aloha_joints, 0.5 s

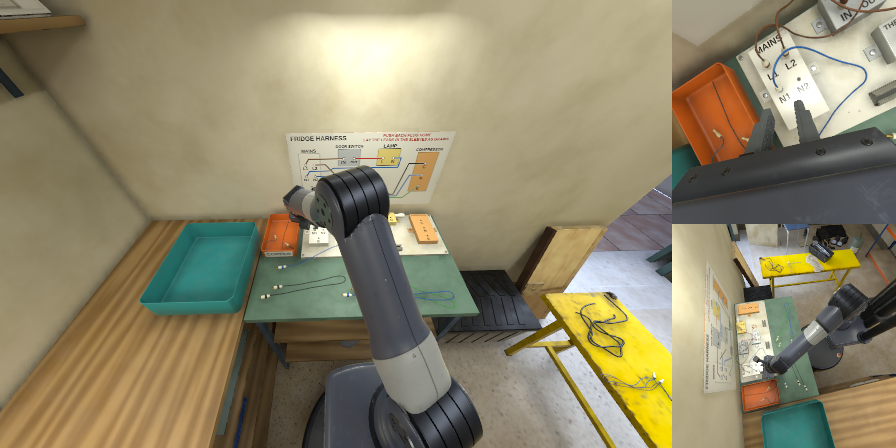R joints -29 52 68 -25 42 56, 633 247 111, 43 -8 -90, -20 -98 -1, 28. Torso joints 480. Base. Head 0 45. Camera 22 154 728, 71 0 -71, 0 -100 0
[-0.508, 0.901, 1.189, -0.433, 0.737, 0.985, 0.26, 0.480, 0.000, 0.000, 0.000, 0.000, 0.786]

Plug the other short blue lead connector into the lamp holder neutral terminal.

[-0.488, 1.018, 0.891, -0.033, 1.216, 1.046, 0.26, 0.480, 0.000, 0.000, 0.000, -0.003, 0.786]
